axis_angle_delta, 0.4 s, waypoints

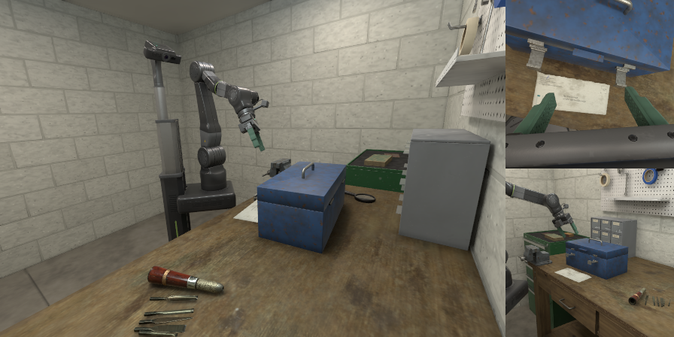R 254 -375 260, 27 -41 -87, -39 -87 29, 90. Camera 88 -1240 382, 15 96 -23, 99 -17 -4

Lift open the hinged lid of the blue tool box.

position: 3.2 -4.1 -5.1; rotation: 0.44 -0.66 -0.61 23.2
